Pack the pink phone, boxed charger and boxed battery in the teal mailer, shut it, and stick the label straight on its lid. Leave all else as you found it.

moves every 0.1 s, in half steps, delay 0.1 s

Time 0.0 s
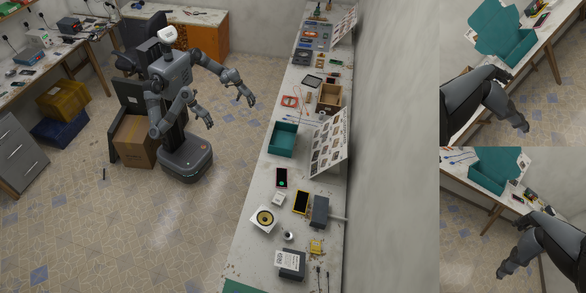C548 R457807580501600499583499444096t517487622i529606624m506607625r482607621e378826577 L526824641500600499417500555096t517513622i529394623m506393625r482393621e489822731

hold
R500494500 L500494500
R500480500e500482500 L500480500e500482500
R500464500e500464500 L500464500e500464500
R500452500e502454499 L500450500e500454498
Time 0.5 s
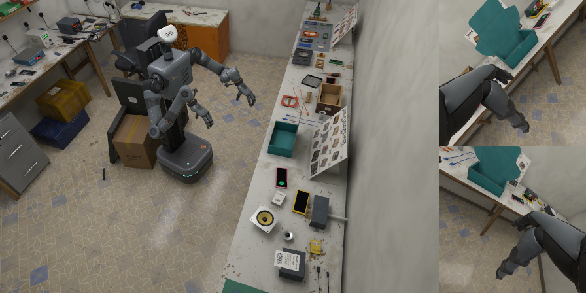C548 R458804580500600500583499444096t517487622i529606624m506607625r482607621e379825577 L526821641500600499417500555096t517513622i529394623m506393625r482393621e489821731

R498448501e507454498 L498450501e503456497
R500452500e504456499 L500452500e502456499
R500464500e496460501 L500464500e500460502
R500482500e488472505 L500480500e495470505
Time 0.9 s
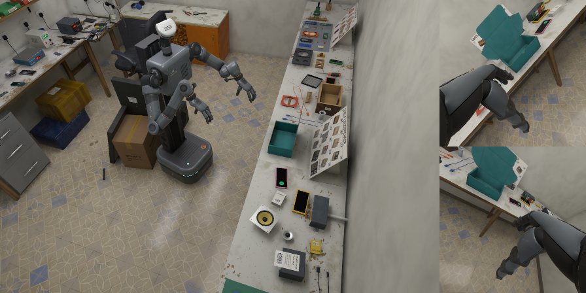C548 R457794580501600499583499444096t517487622i529606624m506607625r482607621e379815577 L526811641500600499417500555096t517513622i529394623m506393625r482393621e490811730

hold
hold
hold
hold
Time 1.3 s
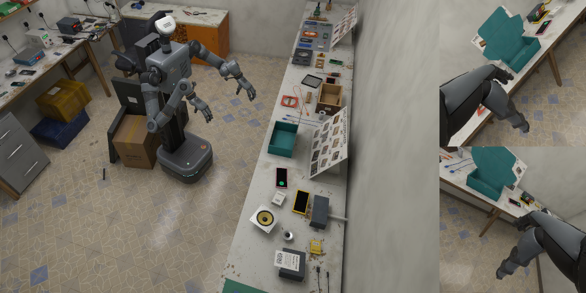C548 R457792580501600499583499444096t517487622i529606623m506607625r482607621e378812578 L526809641500600500417500555096t517513622i529394623m506393625r482393621e489807731

hold
B502500498
B507500493
B514500486
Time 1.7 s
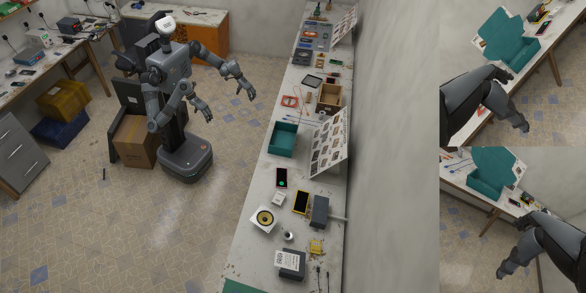C548 R457792580501600499583499444096t517487622i529606623m506607625r482607621e378812578 L526809641500600499417500555096t517513622i529394623m506393625r482393621e489807731

B521500478
R503502495 B527499472
B533499466
R499500498 L499500498 B539499461
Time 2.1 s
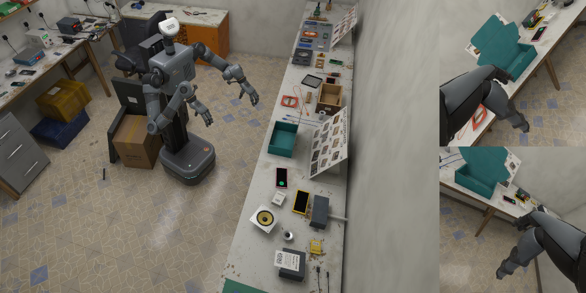C548 R458792570500600499579499438096t517487622i529606623m506607625r482607621e379812574 L531809626500600499421500561096t517513622i529394623m506393625r482393621e498807720

B545498456
L501502496 B550498450
B554497446
B559497442
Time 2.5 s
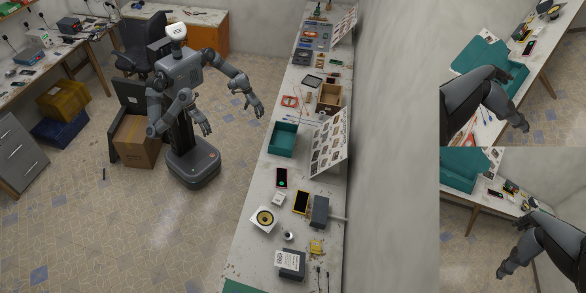C548 R457792549500600499570499428096t517487622i529606623m506607625r482607621e379812564 L537809595500600499430500571096t517513622i529394623m506393625r482393621e517807694

B564496437
B566496436
B569496433
B571495431
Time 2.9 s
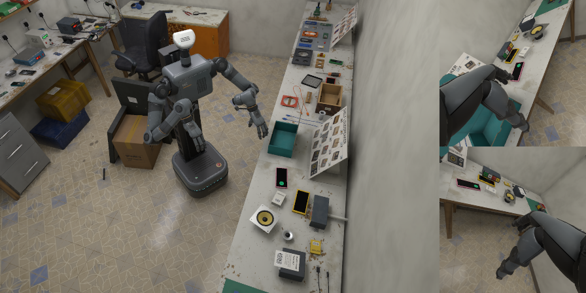C548 R452792521500600499555499416096t517487622i529606623m506607625r482607621e377812551 L538809550500600499444500583096t517513622i529394623m506393625r482393621e537807653

R496500499 B573495428
B573495428
B573495430
B574495428
